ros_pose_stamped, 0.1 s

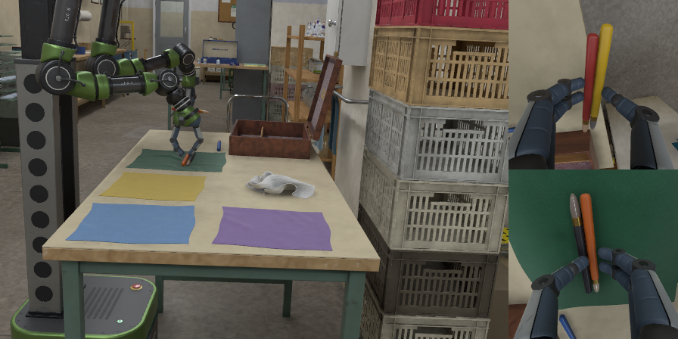R 373 -99 882, -1 -1 -100, -100 1 0, 14, tips 0 -16 145, 12 15 146, -12 15 146. L 313 443 952, 0 0 -100, 26 97 0, 23, tips 0 20 145, 12 -20 146, -12 -20 147. Base. Camera 602 -1899 1286, 0 97 -25, 100 1 5
right_pose: {position: {x: 0.3727, y: -0.0987, z: 0.8822}, orientation: {x: 0.704, y: -0.711, z: 0.001, w: 0.005}}
right_gripper: {position: 0.0139}
right_thumb: {thumb_x: 0.0000, thumb_y: -0.0156, thumb_z: 0.1449}
right_index: {index_x: 0.0115, index_y: 0.0155, index_z: 0.1459}
right_middle: {middle_x: -0.0115, middle_y: 0.0154, middle_z: 0.1460}
left_pose: {position: {x: 0.3125, y: 0.4433, z: 0.9524}, orientation: {x: -0.132, y: -0.991, z: -0.001, w: 0.001}}
left_gripper: {position: 0.0234}
left_thumb: {thumb_x: 0.0000, thumb_y: 0.0205, thumb_z: 0.1449}
left_index: {index_x: 0.0115, index_y: -0.0200, index_z: 0.1463}
left_middle: {middle_x: -0.0115, middle_y: -0.0201, middle_z: 0.1465}
base: {forward: 0.0000, left: 0.0000, turn_left: 0.000}

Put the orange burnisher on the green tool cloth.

right_gripper: {position: 0.0193}
right_thumb: {thumb_x: 0.0000, thumb_y: -0.0184, thumb_z: 0.1449}
right_index: {index_x: 0.0115, index_y: 0.0185, index_z: 0.1459}
right_middle: {middle_x: -0.0115, middle_y: 0.0184, middle_z: 0.1460}
left_pose: {position: {x: 0.3125, y: 0.4433, z: 0.9525}, orientation: {x: -0.132, y: -0.991, z: -0.001, w: 0.001}}
left_gripper: {position: 0.0085}
left_thumb: {thumb_x: 0.0000, thumb_y: 0.0125, thumb_z: 0.1428}
left_index: {index_x: 0.0115, index_y: -0.0131, index_z: 0.1443}
left_middle: {middle_x: -0.0115, middle_y: -0.0123, middle_z: 0.1445}
